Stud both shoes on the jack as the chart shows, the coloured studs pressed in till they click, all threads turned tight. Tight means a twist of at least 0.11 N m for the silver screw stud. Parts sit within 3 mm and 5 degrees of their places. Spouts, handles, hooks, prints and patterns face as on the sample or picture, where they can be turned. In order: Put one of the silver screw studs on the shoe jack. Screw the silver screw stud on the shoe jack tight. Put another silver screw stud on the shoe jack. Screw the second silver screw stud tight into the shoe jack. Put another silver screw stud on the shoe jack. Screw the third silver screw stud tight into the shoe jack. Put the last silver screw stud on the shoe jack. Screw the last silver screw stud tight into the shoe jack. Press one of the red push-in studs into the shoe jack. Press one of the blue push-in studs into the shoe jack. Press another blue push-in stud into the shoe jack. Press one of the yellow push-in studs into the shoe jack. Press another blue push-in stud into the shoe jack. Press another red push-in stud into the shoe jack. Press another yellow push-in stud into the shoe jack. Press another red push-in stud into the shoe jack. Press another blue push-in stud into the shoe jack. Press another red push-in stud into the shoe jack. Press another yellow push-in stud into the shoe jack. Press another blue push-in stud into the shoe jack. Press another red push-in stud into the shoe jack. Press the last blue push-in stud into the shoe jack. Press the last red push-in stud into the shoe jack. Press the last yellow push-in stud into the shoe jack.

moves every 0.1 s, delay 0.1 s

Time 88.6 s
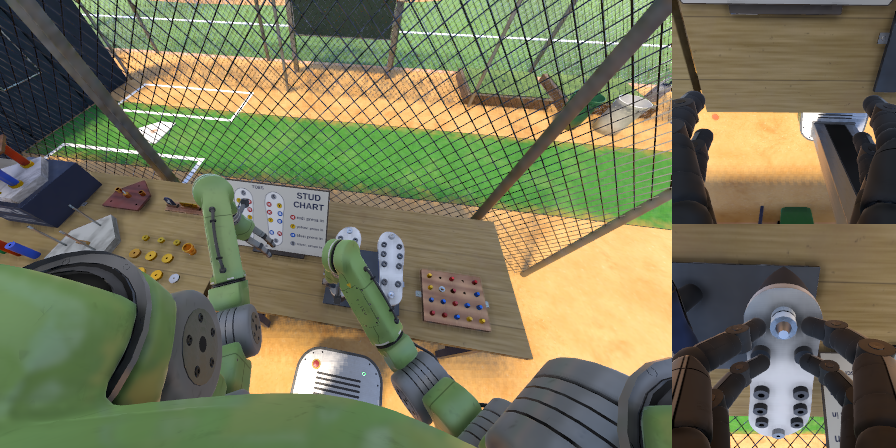C556 R501682314500599514400500499028t518478646i518522646m482522647r482479646e541641243 L427660334500600500599500483126t518574647i518426647m482426647r482574647e447621264

R494500496500441500500
R494500495501441500500
R495500494501440501500
R497500492500440500500
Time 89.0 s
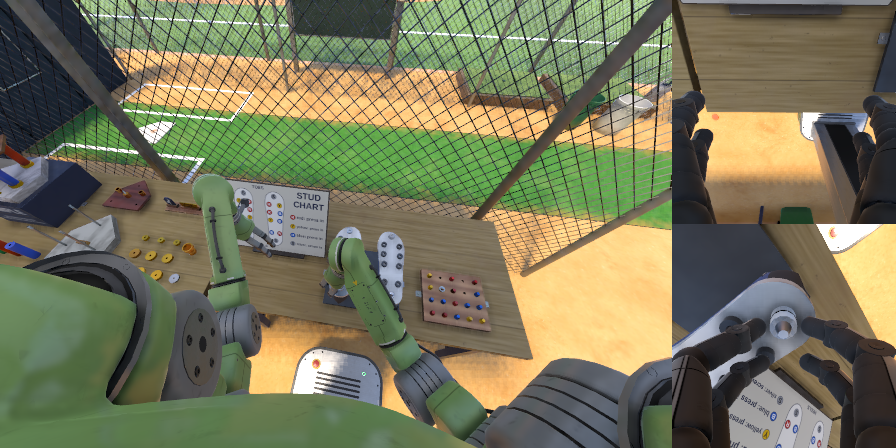C556 R498682312489599509437500423028t518478646i518522646m482522647r482479646e542640242 L427660334500600500599500483126t518574647i518426647m482426647r482574647e447621264

R499499491500441500500
R500499491500440500500
R501500491500440500500
R503500492500440500500
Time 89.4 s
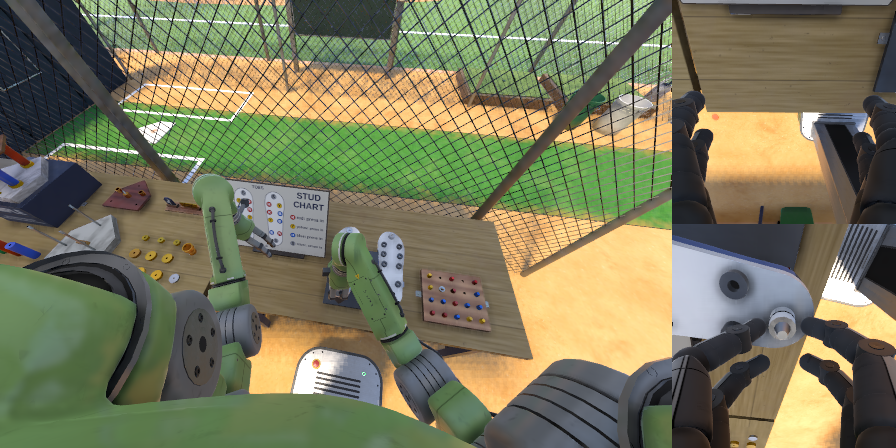C556 R497682309486599497520500402028t518478646i518522646m482522647r482479646e542637244 L427660334500600500599500483126t518574647i518426647m482426647r482574647e447621264

R505499493500440500500
R506499494500440500500
R507500495500440500500t500501500i500499500m500498500r500501500
R507500496500440501500t500505500i500496500m500495500r500505500
